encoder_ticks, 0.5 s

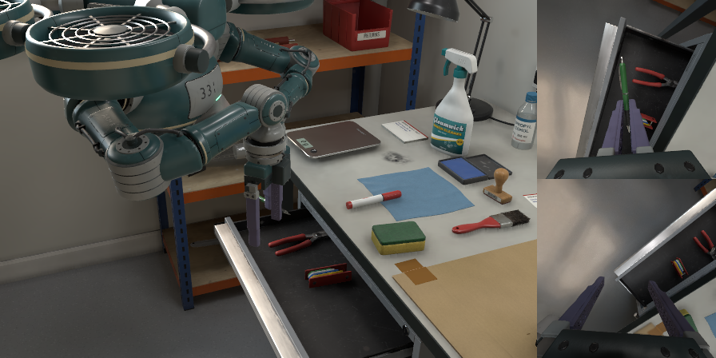R joints 80 40 -75 109 -94 101 -113, 325 -145 312, 0 0 -100, 0 100 0, 80. L joints 60 46 -94 133 57 -86 67, 206 136 175, 0 1 -100, 37 93 1, 9. Torso joints 504. Camera 708 -933 895, -38 79 -49, 91 42 -1
2962,2507,1197,3289,977,3196,766,80,2732,2573,978,3558,2702,1067,2809,9,504

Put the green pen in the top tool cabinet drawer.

2962,2507,1198,3289,977,3195,766,80,2628,2465,829,3338,2528,1252,2569,6,504
